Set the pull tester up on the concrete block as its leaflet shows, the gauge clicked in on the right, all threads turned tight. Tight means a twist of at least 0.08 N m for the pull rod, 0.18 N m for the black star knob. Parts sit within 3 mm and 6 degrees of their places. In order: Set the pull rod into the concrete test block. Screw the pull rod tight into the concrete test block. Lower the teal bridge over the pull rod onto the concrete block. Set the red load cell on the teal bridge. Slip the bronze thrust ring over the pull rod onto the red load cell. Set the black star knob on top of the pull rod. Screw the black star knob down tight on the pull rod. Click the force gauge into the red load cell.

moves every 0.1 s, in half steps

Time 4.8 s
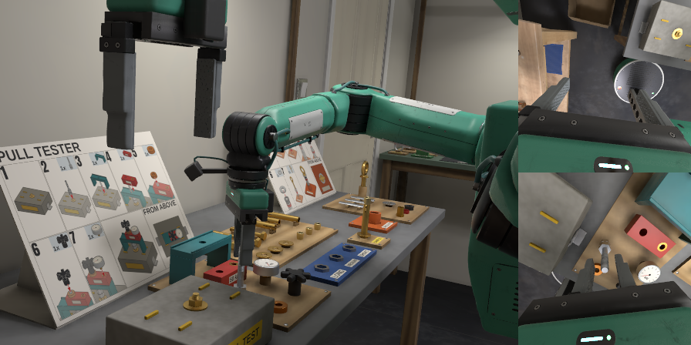C510 R494581476499600500473500596034e549517551 L479518368501600500547500588110e541481301

hold
hold
hold
hold
hold
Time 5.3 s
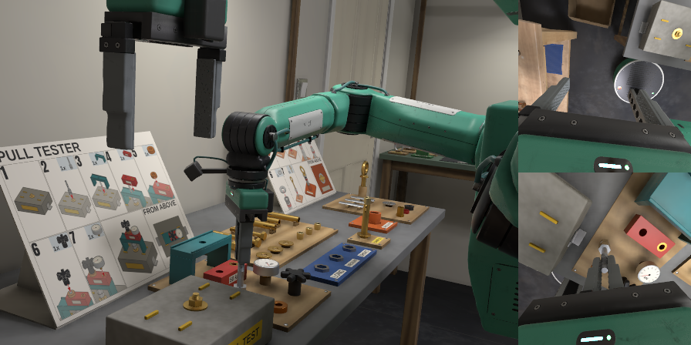C510 R494581476499600500473500596011e549517551 L478518368501600500547500588110e541481301

R502476500
R499452494500498500500
R493426479500494502500
R487412459500490502500e483456460
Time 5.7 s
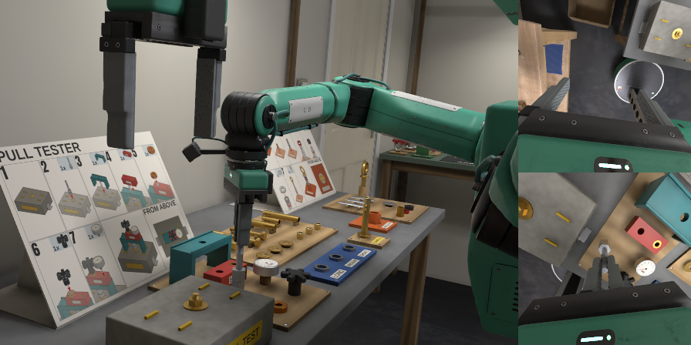C510 R493570473499600500470500596011e549513549 L479517368501600500547500588110e541481301

R478412434500486500500e472454437
R470426415500482500500e462466416
R464444401500480500500e458476400
R462454396500478502500
